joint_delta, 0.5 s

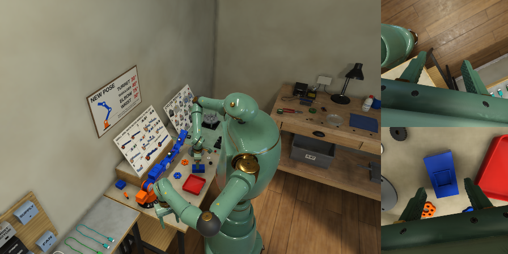R joints 76 52 -120 132 -153 80 69, 258 -210 72, 0 0 -100, -1 100 0, 68. L joints 95 60 -102 112 122 -116 27, 398 337 231, -12 24 -96, 91 42 -1, 63. Torso joints 408. Base. Camera 286 1020 1354, 1 -79 -62, -100 -1 -1

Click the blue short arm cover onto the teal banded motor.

R441483495447461461515500 B500500500
